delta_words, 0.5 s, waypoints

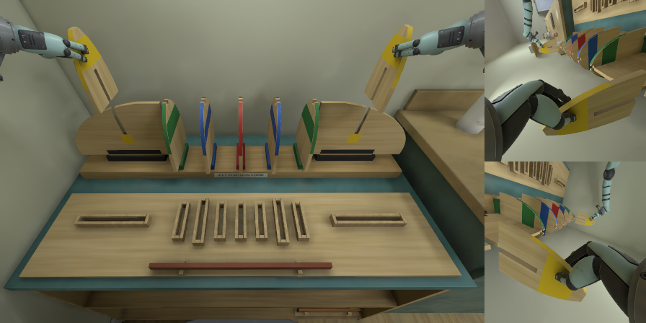R 398 207 558, -11 52 84, -99 3 -15, 6, tips 13 33 103, 15 52 105, 4 50 106. L -405 213 555, 6 55 83, -100 7 3, 6, tips 12 -29 104, 22 -47 105, 4 -48 105. Base. Head 0 42. Camera 649, 0 73 68, 100 0 0

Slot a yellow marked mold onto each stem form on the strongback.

R right 2 down 8 tipaway 2 ccw 4 close 6t500523488i501486495m500489495 L down 2 tipright 1 close 6t504472487i496514494m500511495 B500500500
